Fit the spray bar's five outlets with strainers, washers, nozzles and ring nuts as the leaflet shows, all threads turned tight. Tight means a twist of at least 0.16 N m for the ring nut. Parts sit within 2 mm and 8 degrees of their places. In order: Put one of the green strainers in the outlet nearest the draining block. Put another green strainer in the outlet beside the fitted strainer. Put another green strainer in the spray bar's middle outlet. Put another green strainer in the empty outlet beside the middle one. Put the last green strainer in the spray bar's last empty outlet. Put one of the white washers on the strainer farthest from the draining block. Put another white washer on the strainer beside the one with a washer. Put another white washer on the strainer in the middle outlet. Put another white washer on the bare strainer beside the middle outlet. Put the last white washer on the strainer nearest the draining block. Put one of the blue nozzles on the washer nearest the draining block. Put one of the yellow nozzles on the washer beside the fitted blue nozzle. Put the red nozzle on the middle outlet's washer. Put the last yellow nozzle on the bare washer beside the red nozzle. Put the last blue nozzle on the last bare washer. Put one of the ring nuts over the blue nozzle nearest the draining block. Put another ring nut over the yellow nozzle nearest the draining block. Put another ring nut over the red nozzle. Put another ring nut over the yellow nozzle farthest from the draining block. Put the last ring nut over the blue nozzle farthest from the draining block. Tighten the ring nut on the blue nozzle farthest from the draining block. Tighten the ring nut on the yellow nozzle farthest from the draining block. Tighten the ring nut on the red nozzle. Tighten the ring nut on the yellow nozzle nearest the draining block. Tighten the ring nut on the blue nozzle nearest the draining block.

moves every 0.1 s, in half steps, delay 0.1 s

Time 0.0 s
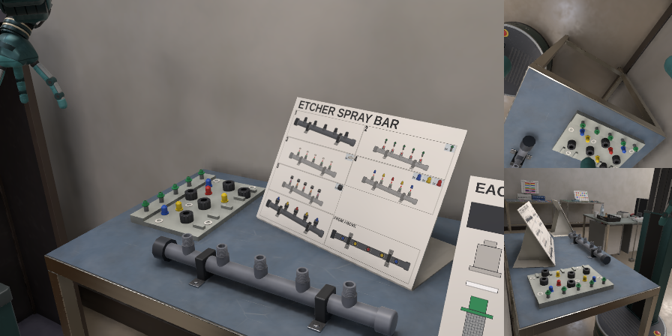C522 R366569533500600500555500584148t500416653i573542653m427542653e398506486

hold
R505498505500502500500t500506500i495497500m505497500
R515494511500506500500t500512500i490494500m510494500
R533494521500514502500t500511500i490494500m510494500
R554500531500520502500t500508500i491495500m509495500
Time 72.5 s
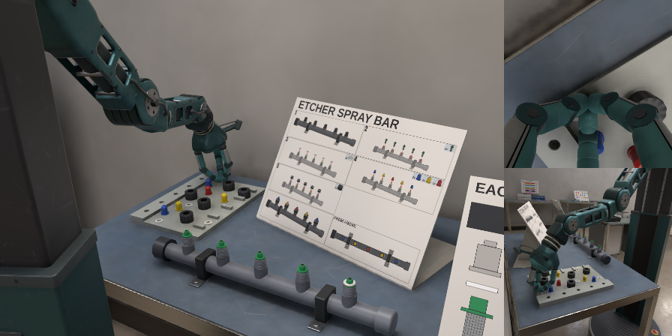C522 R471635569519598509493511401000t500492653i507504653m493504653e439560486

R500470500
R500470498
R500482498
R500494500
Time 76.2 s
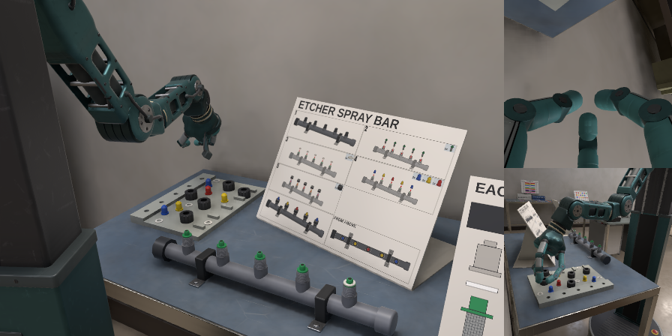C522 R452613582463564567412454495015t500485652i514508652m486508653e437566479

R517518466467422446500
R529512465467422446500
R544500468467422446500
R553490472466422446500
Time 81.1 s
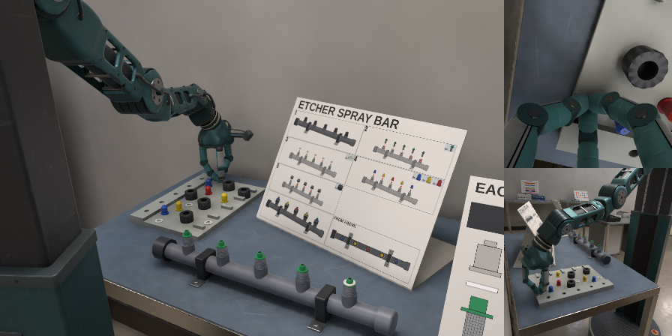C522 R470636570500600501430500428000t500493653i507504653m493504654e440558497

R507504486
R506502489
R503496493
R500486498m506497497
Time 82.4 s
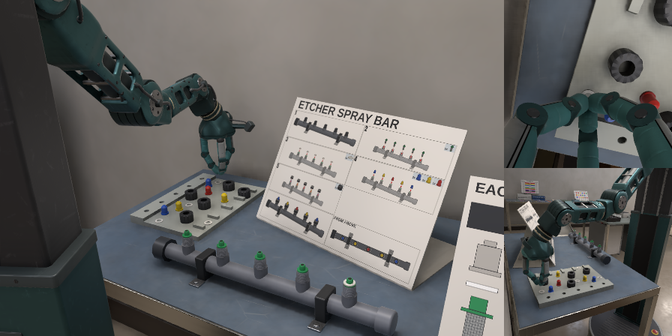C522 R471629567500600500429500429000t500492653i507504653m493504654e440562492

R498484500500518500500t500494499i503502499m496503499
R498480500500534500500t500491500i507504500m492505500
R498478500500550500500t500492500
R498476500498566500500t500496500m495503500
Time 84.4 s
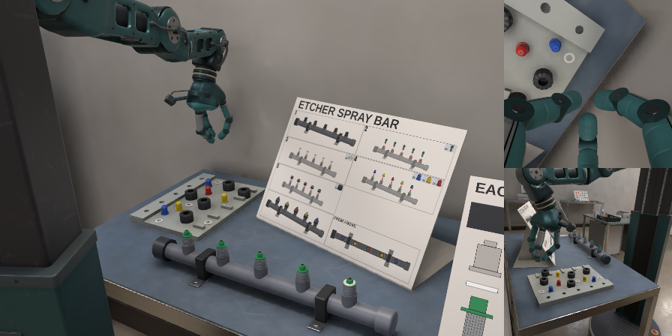C522 R470605568510597523549475583015t500484652i513508653m486508653e450530510

R498482500496596517500
R500480502491594516500
R500484502487592517500
R501484504487586515500
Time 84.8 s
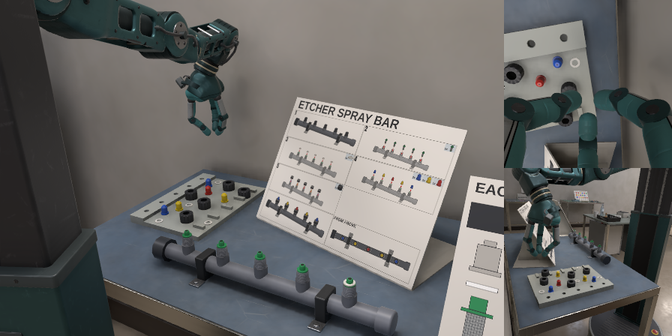C522 R469600568510599509597489522015t500484652i513508653m486508653e454532507

R500488502488576511500
R500492500493562504500
R500498500498548500500
R500504500500530500500
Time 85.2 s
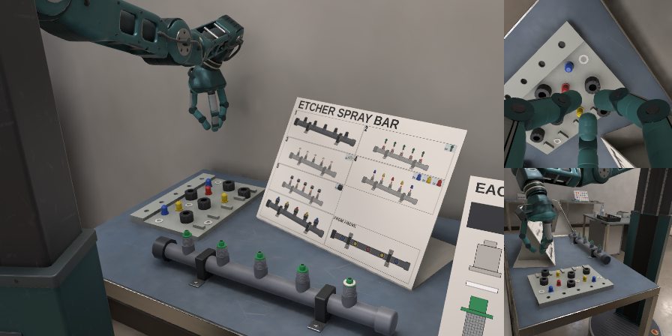C522 R469598568505600498597495475015t500484652i513508653m486508653e455535505

R500508500500514500500
R500508500
hold
hold
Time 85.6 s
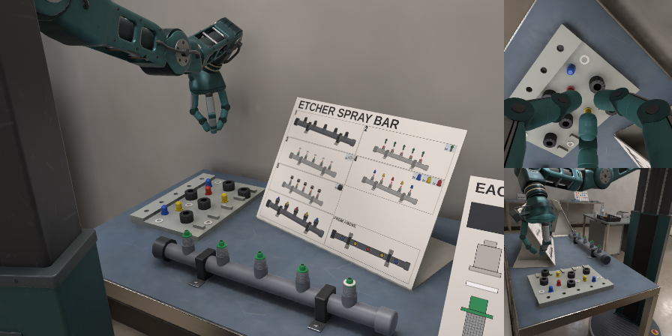C522 R469599568504600497592495462015t500484652i513508653m486508653e455540503

hold
hold
R500508500e500514498
R500520500e500526498
R500536500e500538498
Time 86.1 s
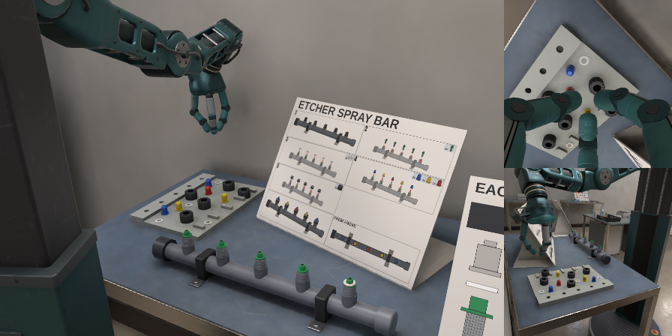C522 R469601568505600498592495462015t500484652i513508653m486508653e455541503

R500546500e500546498
R500556500e500550498
R500558500e500548498
R500554500e500546498
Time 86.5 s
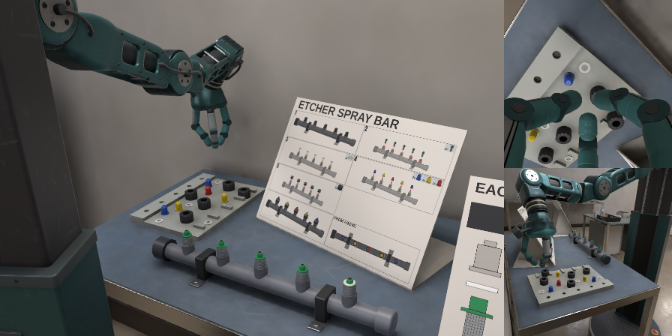C522 R469612568505600498592495462015t500484652i513508653m486508653e455550503

R500546500e500546498
R500542500e500546498
R500544500e500546498
R500544500e500546498
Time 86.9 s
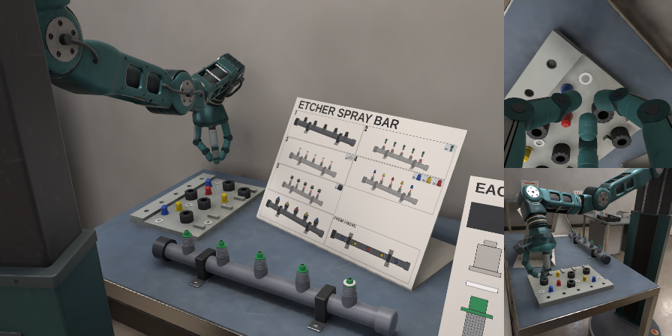C522 R469621568505600498592495462015t500484652i513508653m486508653e455560503

R500540500e500548498
R500528500e500542498
R500514500
hold
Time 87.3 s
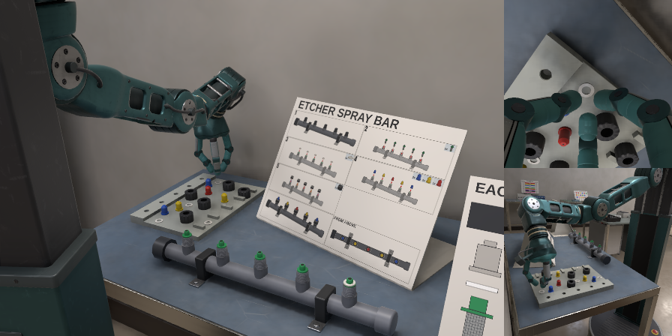C522 R469629568505600498592495462015t500484652i513508653m486508653e455570503

hold
hold
hold
R500492500t500501501i498499500m502499500
R502484500500502498500t500504501i495497500m505497500
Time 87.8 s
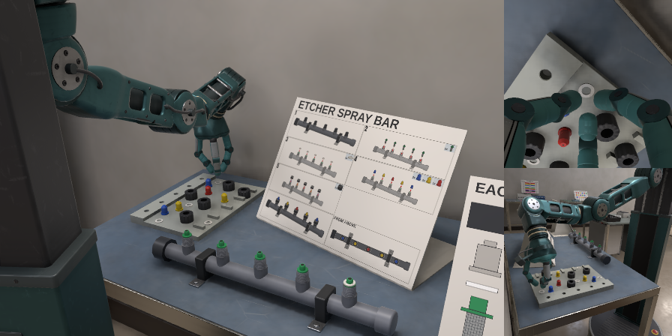C522 R469629568505600498592495462015t500484652i513508653m486508653e455570503

R505488495499502494500t500505500
R508500492498502490500t500506500i495497500m505497500
R507510494t500506500i495497500m505497500
R502514498t500505500i495497500m505497500
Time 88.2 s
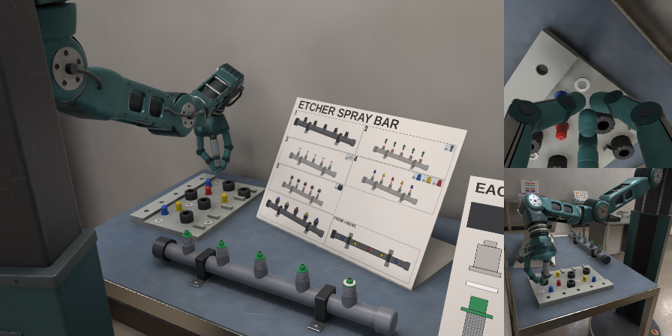C522 R470627567509600497592491461004t500489653i509505653m491505653e454572503

R500510500t500503499i496498498m503498498
R500504500t500506497i493496496m507496496
R500500500500500498500i493496496
hold
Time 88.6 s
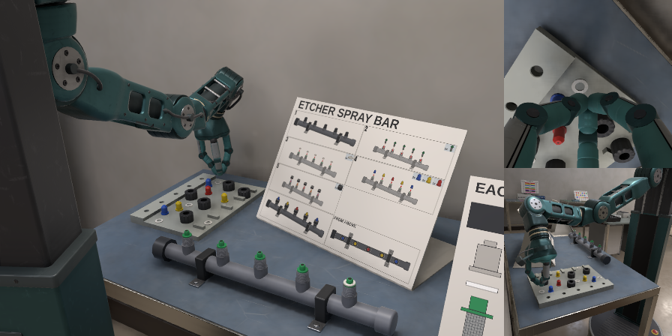C522 R471629567509599496591490461000t500492653i507504653m493504653e454573502

hold
R500514500
R498526500
R498528500
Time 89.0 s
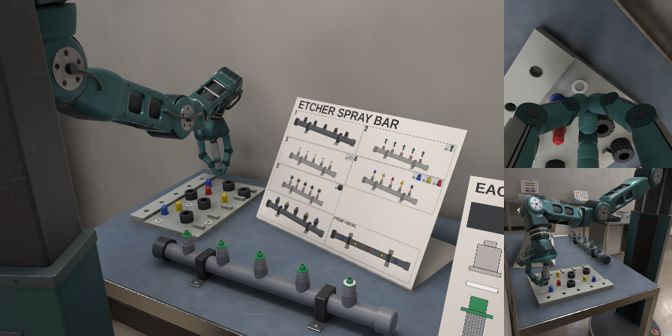C522 R471630567510599496591489461000t500492653i507504653m493504653e453573502

R500522500
R500516500
R502510500
R505504497
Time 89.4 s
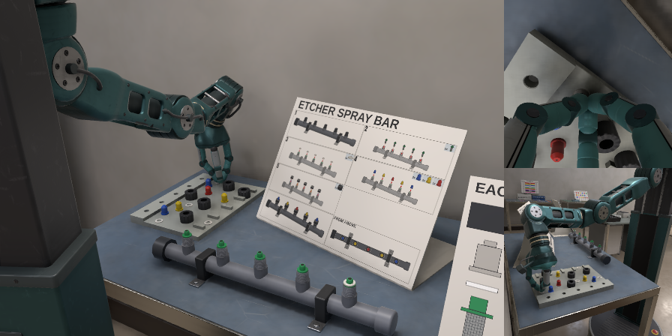C522 R470635567510599496591489461000t500492653i507504653m493504653e453573502

R511502493
R509498494t500505498
R503494497
R500484500
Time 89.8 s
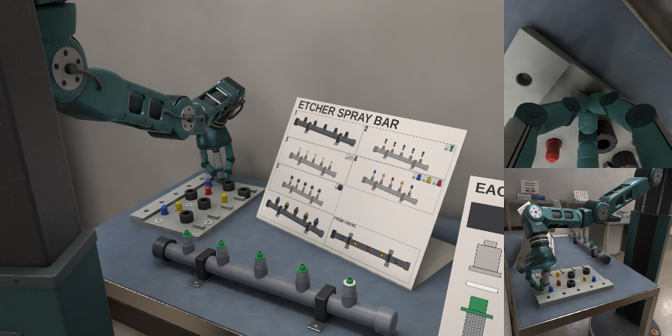C522 R472636566510599496591489461000t500492653i507504653m493504653e454573502

R500476500
R500470500
R500470500
R500480500t500504498
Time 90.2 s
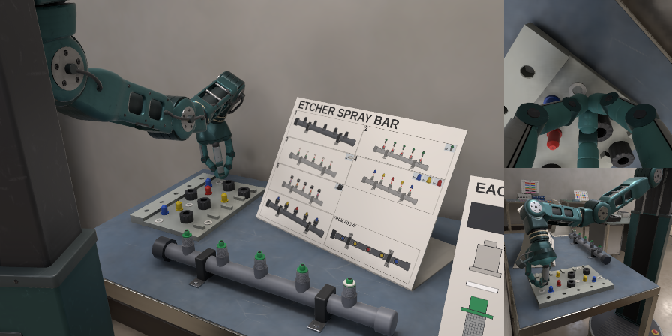C522 R472631566510599496591489461000t500492653i507504654m493504653e454573502

hold
hold
hold
R500496500i494497497
R500486500e500486500
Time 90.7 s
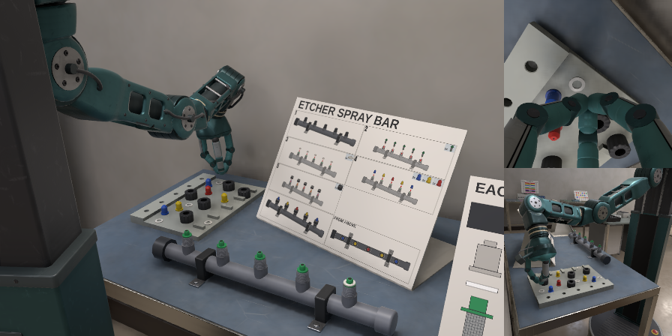C522 R472629566510599496591489461000t500492653i507504654m493504653e454573502

R500470500e500468500
R500458500t500504497e500456500
R500448498e500454500
R500446498e500454500
